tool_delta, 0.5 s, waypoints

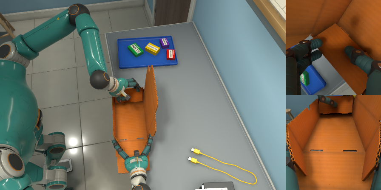R -30 956 415, -16 24 96, 99 0 16, 126, tips 0 -76 145, 12 78 144, -12 75 146. L -37 921 630, 49 82 31, -64 58 -51, 39, tips 0 28 145, 12 -27 146, -12 -28 147. Base. Camera 991, 1 83 56, 100 -1 0

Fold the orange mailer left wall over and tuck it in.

R500501500t500502501i500498501m500500500 L497505510494498500499t500501500i500500500m500504501 B500500500
